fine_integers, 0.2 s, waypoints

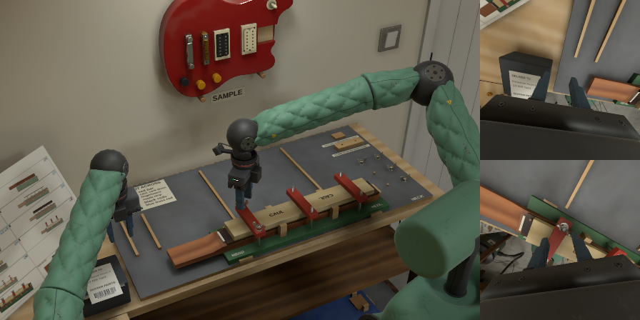R 664 163 130, 0 0 -100, 66 -75 0, 44. L 677 508 133, 0 0 -100, -1 -100 0, 38. Base. Camera -478 721 1150, 74 -35 -57, -44 -90 -1
66437,16266,13028,-29395,-11048,17,4363,67731,50770,13320,31382,-147,-2,3778,0,0,0

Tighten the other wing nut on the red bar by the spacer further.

67857,16259,12968,-28890,-12322,40,4363,67704,50761,13339,31391,-144,9,3778,-6,-2,0
